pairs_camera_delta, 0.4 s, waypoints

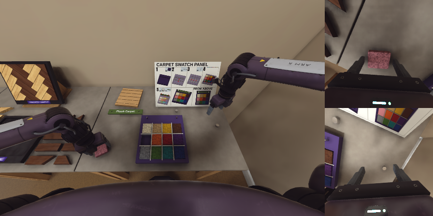R 304 11 625, 0 62 78, 89 -35 28, 84. L -334 220 581, 0 62 79, 88 -37 29, 84. Base. Head -1 52. Camera 1440, 0 -62 -79

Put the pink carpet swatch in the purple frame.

R: position x=+0 y=+0 z=+0 rotation rx=+0.0 ry=-0.1 rz=+0.1 | L: position x=+0 y=+0 z=+0 rotation rx=+0.0 ry=-0.3 rz=-0.4 grip=-32 | base forward=+0 left=+0 turn_left=+0.0 | head pan=+0.1 tilt=+0.0
